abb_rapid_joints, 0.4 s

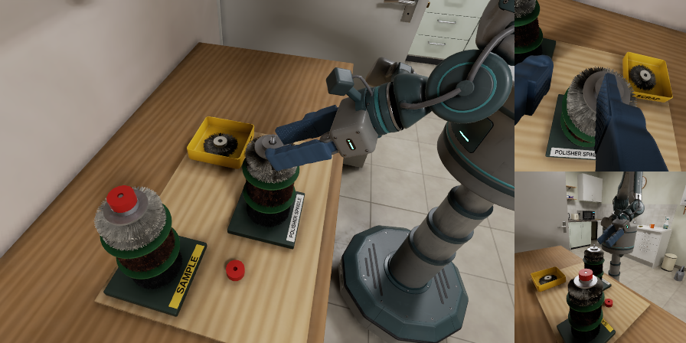R joints -40 41 116 -105 44 -30, 597 251 1122, 78 -23 -58, -27 -96 3, 46. Torso joints 387. Camera 604 626 1443, 7 -67 -74, -99 -11 1
MoveAbsJ [-39.7,40.7,115.6,-105.1,44.5,-30.0], vmax, fine, tool0;
g_MoveTo 45.7;
Set_torso [386.8];

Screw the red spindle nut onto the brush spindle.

MoveAbsJ [-41.1,46.2,99.1,-70.0,41.5,-53.9], vmax, fine, tool0;
